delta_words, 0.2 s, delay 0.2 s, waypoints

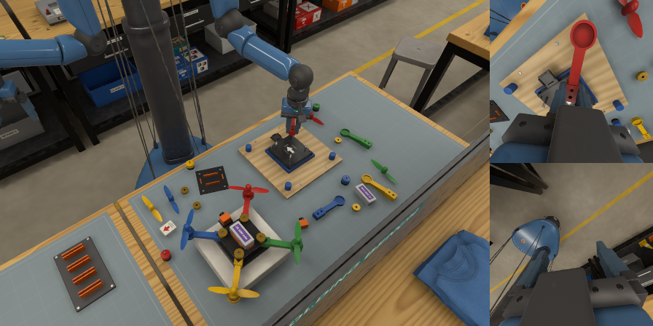R -718 713 748, 0 100 0, -98 0 -19, 94. L 169 838 821, 0 100 0, 99 0 -12, 21. Base. Camera 1720, 0 78 62, 100 0 0

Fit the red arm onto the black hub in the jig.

L down 10 tipaway 0 close 21
